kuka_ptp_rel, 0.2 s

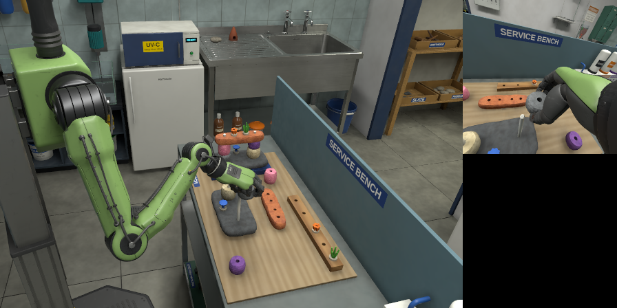R joints -1 27 131 -86 65, 482 -285 1045, 37 15 -92, 67 -73 15, 47, tips 15 14 125, 24 76 125, 6 76 125, -10 42 57. Torso joints 821. Base. Camera -60 -1029 1767, 46 71 -54, 85 -52 4

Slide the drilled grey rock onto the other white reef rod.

PTP_REL {A1 0.24, A2 -3.36, A3 0.60, A4 0.66, A5 -4.75}
GRIP(32.4)
